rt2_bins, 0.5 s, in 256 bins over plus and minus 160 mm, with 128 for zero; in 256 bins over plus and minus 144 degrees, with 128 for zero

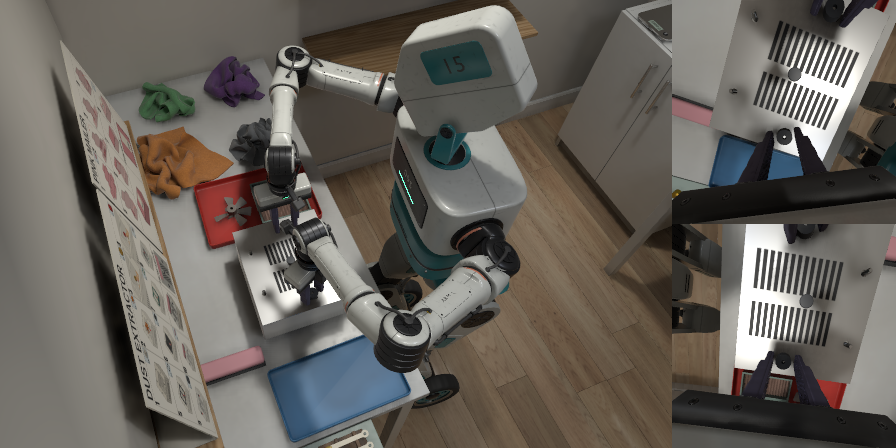R 416 -102 140, 0 0 -100, 100 10 0, 37. L 396 105 140, 0 0 -100, -83 -55 0, 37. Base. Camera 541 709 1386, -17 -52 -84, -96 26 3

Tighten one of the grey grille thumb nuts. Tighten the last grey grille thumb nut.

0 128 128 128 128 128 185 182 128 127 128 128 128 185 181 128 128 128
